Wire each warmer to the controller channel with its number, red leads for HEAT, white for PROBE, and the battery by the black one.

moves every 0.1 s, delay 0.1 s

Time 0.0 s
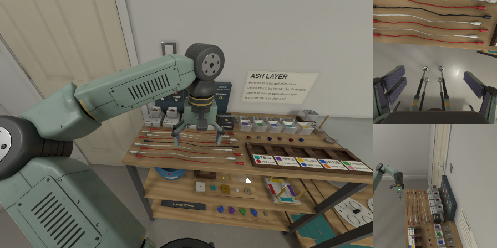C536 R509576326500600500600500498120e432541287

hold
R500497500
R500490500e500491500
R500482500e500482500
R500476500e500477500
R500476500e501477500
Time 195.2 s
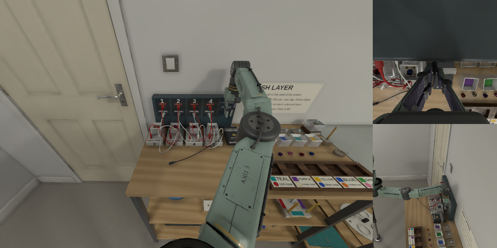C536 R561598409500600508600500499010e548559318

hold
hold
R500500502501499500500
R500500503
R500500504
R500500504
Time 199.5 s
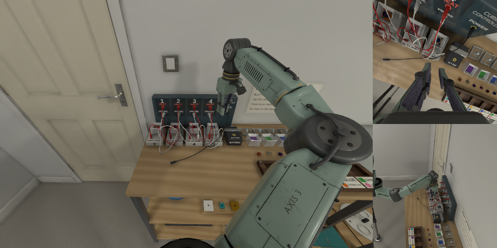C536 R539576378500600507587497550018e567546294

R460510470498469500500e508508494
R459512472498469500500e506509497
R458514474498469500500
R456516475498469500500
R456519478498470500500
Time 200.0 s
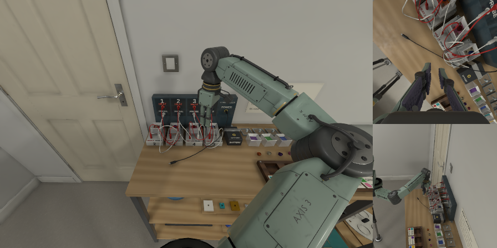C536 R516583362499600504542497591018e570551293

R456520480499470500500e496512513
R455523481499470501500e494512515
R457525482499471501500e492507514
R457531484498471501500e490503514
R460534487499474501500e489507516
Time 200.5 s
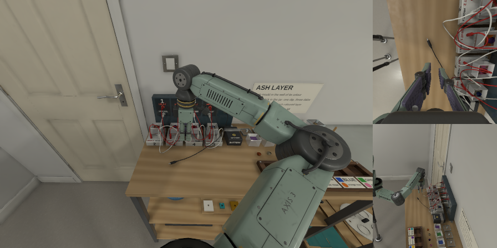C536 R495595354498600501495499600018e567555300

R465538489499477501500e490516518
R472541492499481501500e492522517
R482537496499488501500e495519512
R491529498
R496519499
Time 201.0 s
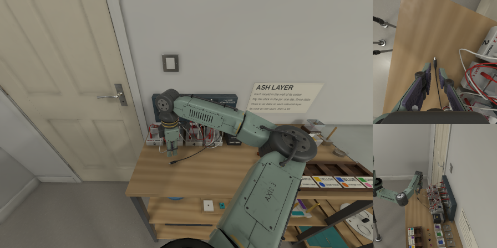C536 R482614350497600499467500594018e563564308

R499509499
hold
hold
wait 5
R506505503500499500500
R510512504500498500500
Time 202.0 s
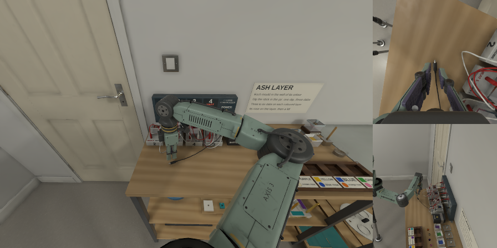C536 R482617350497600499467500595018e564566307

R512519504500496500500
R510523504500496500500
R507523503500497500500
R503520501e503506498
R501514500e500503500
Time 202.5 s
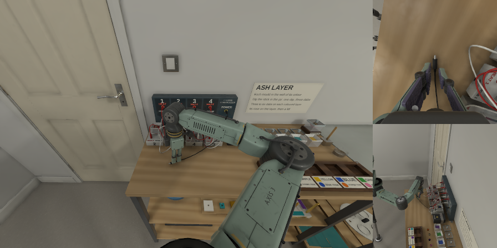C536 R487628352496600498462500593018e566572306

R500509500
R500505500
hold
R500501500500500500482
hold
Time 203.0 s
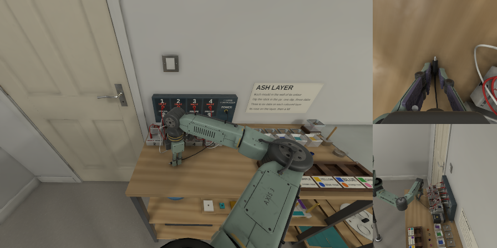C536 R487630352497600498462500593017e566573306

hold
hold
hold
hold
hold
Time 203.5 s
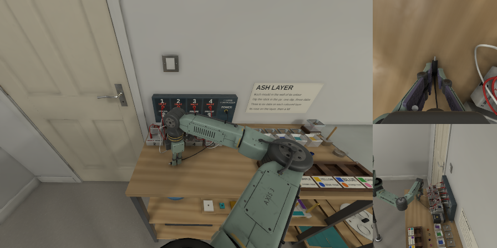C536 R487630352497600498462500593011e566573306

hold
R504487500
R510473499501500500500
R522463499505500499500
R533462499511500499500e521481468
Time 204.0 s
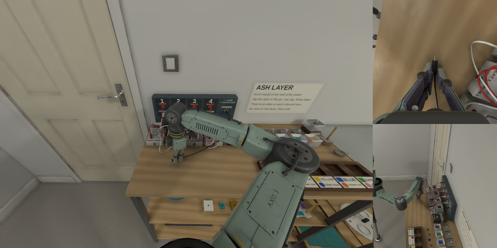C536 R492621352497600502462497593011e569569302

R541465500516501499500e529484455
R545469501520500498500e530491448
R546474503523500497500e529500444
R546478505524499496500e526508443
R547480507525496495500e523515441
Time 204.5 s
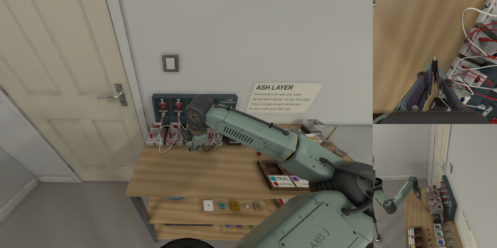C536 R515605353501593538461466586011e584566275

R546482508525493493500e519524442
R543485509524491491500e514528444
R542487511525490489500e509533445
R541488513525490487500
R539489514525490486500
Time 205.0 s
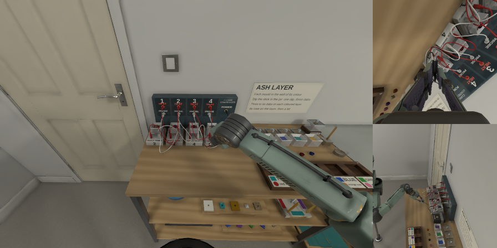C536 R540597359506563578439441552011e591582246

R536492515524491484500
R536494517524492482500
R533496520523493481500
R532498522523493479500
R529501524521494477500
